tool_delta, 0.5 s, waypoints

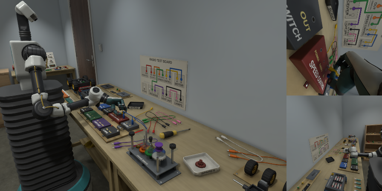R -138 479 1106, 49 63 -60, 80 -7 59, 0, tips 22 36 105, 19 56 107, 6 46 62, -10 44 56, -22 42 51. Base. Camera 533, -1 31 95, 100 3 0

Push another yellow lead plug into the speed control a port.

R497491504500500500501t501522486i504480485m500500500r500500499l500500500 B500500500
